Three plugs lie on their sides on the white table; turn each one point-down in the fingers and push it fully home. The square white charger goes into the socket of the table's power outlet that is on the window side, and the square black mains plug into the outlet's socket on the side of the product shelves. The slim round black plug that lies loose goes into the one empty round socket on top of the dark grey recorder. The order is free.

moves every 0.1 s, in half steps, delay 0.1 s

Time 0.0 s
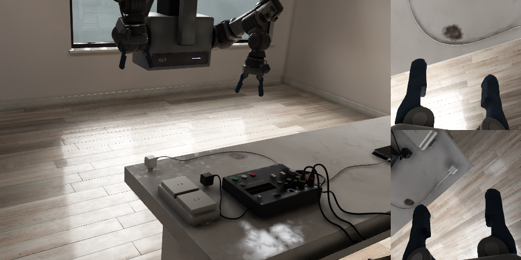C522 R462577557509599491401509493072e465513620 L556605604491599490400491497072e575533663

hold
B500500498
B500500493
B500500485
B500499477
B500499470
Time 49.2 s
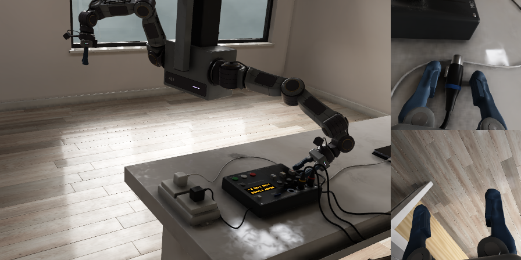C522 R388609694494599489472509596072e450544704 L602663569421558479474500596039e600604619

hold
hold
hold
hold
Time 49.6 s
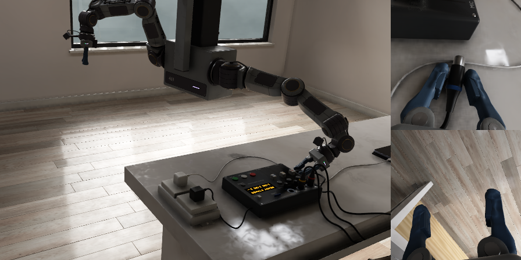C522 R388609694494599489472509596072e450544704 L602663569421557479474500596020e600603619

hold
hold
hold
L500474500
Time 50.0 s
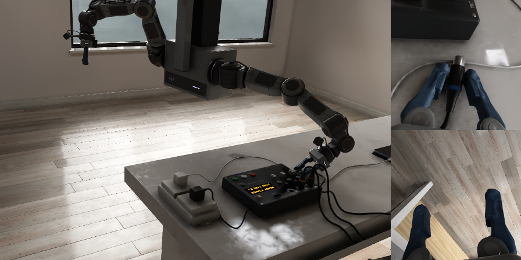C522 R388609694494599489472509596072e450544704 L602663569421557479474500596019e600603619

L499446498499502498500
L495422496498506492500
L489410493494512487500
L481410488490516480500
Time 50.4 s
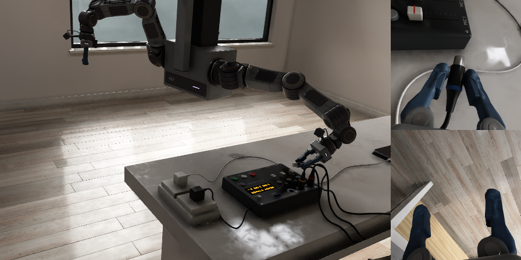C522 R388609694494599489472509596072e450544704 L602653569423560479475502597019e600598619

L477418486487522475500
L474438481484524470500
L474460476483524468500
L475480471483524468500
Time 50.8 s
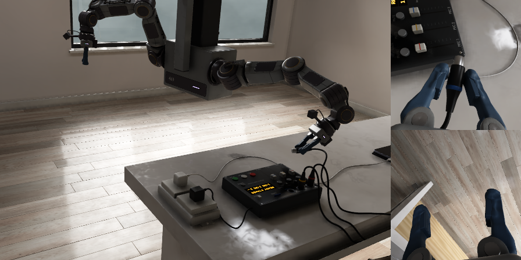C522 R388609694494599489472509596072e450544704 L599640566430570483487511599019e599584621

L477492470486524469500
L479496469485524467500
L479496469485522467500
L479496469483522468500
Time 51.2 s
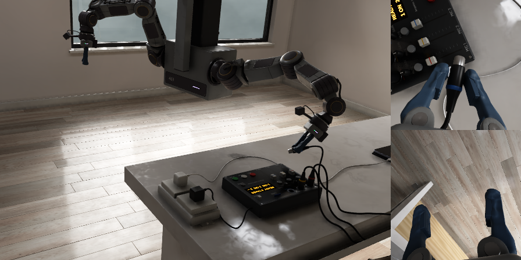C522 R388609694494599489472509596072e450544704 L594638560445582486508522597019e597579621

L477496470483524468500
L477498470483524468500
L479496469485524467500
L478496467485524467500
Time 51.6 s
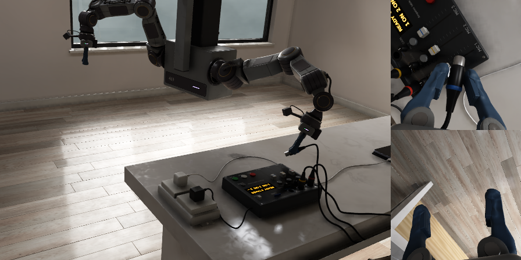C522 R388609694494599489472509596072e450544704 L590637556459590484525528593019e595575620

L478496467485522467500
L478496467485522467500
L479496469484524470500e486490488
L479496469484524470500
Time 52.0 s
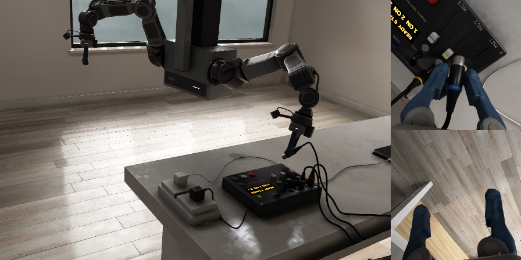C522 R388609694494599489472509596072e450544704 L586637549478595480546529584019e591572618

L478496467485524467500
L478496467485524467500
L481496465485524467500
L489500460485524467500
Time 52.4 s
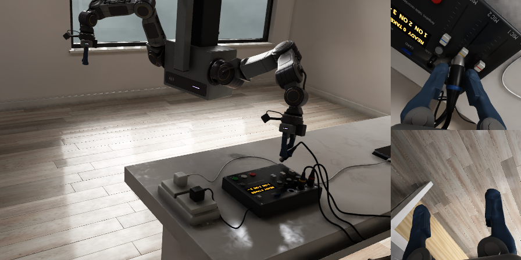C522 R388609694494599489472509596072e450544704 L582636543494596473564525573019e588569615

L496504455485524467500e470490478
L503508451483524468500e465486477
L505508450483524468500e460484477
L507508449483524468500e458486477
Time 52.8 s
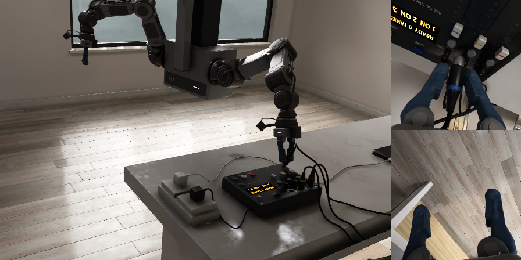C522 R388609694494599489472509596072e450544704 L581637535508593463578517560019e582567611

L505506450483522468500e457490475
L505506455485520472500e458492477
L505506462487518475500e461494479
L505504469490516480500e469496484
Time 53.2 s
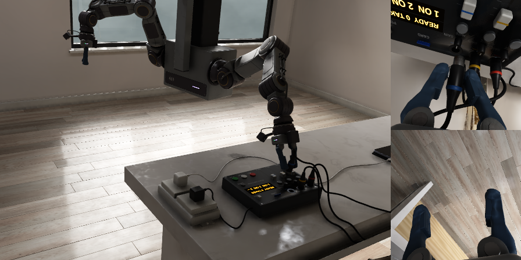C522 R388609694494599489472509596072e450544704 L582638527519587454587507549019e574565607

L503502477493512485500e477498488
L502500487495506491500
hold
hold
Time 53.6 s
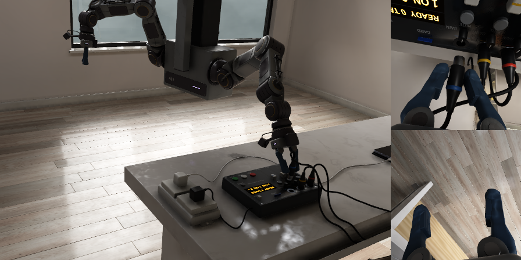C522 R388609694494599489472509596072e450544704 L582639522524582448591500542019e569565604

hold
L505522492503500505500e498514489
L510542485503500510500e496528479
L510546485506500510500e493532476
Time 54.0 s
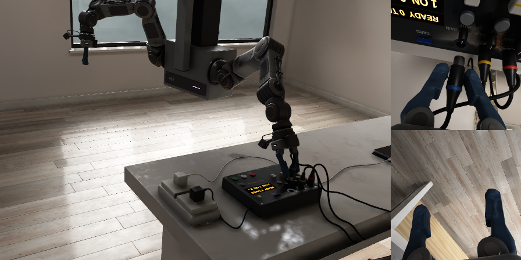C522 R388609694494599489472509596072e450544704 L583641522522583449591501542019e569566604

L507534489507500508500e490526480
L503522493e489516486
L502516496e489508490
L502510496
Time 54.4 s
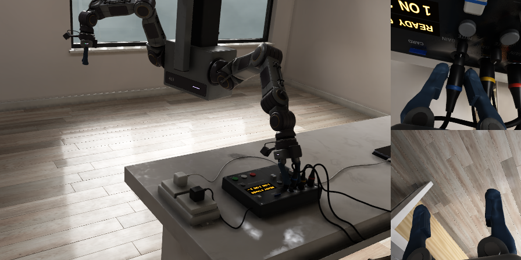C522 R388609694494599489472509596072e450544704 L584647520519585452591503542019e568571600

L501506495
L501506497493500497500e495498499
L498506501487500494500e495490503
L498504504
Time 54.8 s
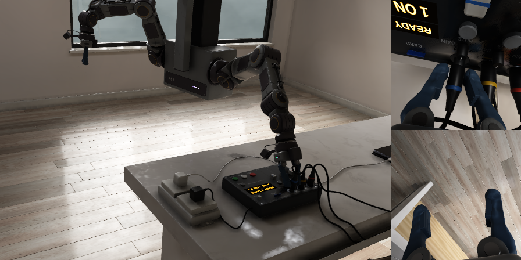C522 R388609694494599489472509596072e450544704 L584648519520585451591503542019e566571599

L499502503
hold
hold
L500506500
L501512502
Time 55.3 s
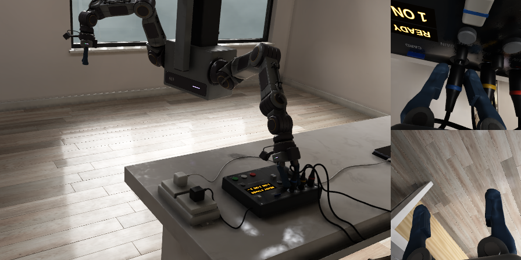C522 R388609694494599489472509596072e450544704 L584649519521582447591503542019e566570599

L499518503
L499520503e492506495
L500516504500500500500e487504494
L499516505e487502494
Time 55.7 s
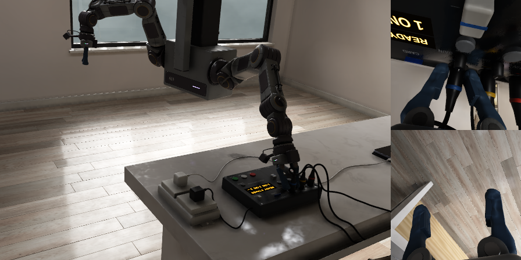C522 R388609694494599489472509596072e450544704 L584651519521582447591503542019e566571599

L499518505
hold
L499520505
hold
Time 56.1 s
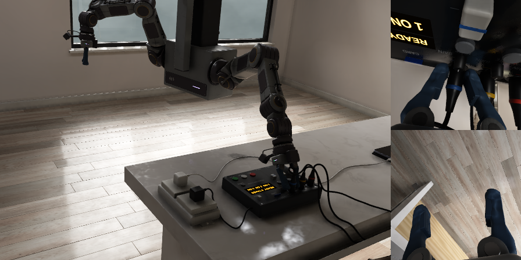C522 R388609694494599489472509596072e450544704 L584651520522581445591504542019e564570598

hold
L500512504
L501504502
L500500500
L502498499
hold
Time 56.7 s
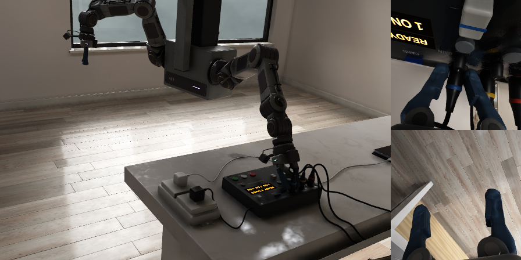C522 R388609694494599489472509596072e450544704 L584651520521582446591504542019e564570598

hold
L502498499500500500511
hold
L502498499
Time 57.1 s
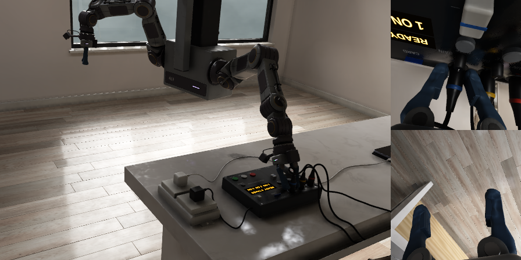C522 R388609694494599489472509596072e450544704 L584651519521582447591504542023e564570598

hold
L501496502
L496482512
L491464524499500498540
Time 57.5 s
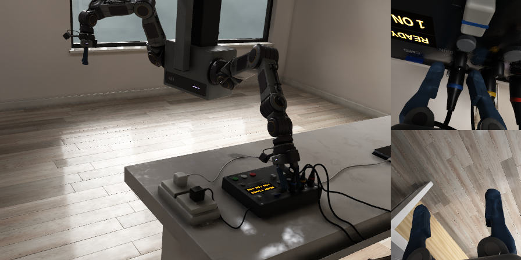C522 R388609694494599489472509596072e450544704 L584650520521582447591504542030e564570598

L484444540500502500540
L480432552500500500540
L476432564500500500540
L474438572e504434568
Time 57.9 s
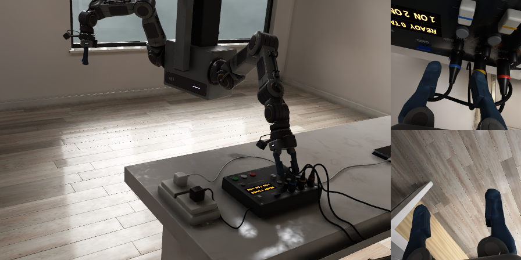C522 R388609694494599489472509596072e450544704 L582642526521582446591504541038e564561605

L473448570e521450569
L476456564e534466564
L481466549e535482549
L484476535e531490535
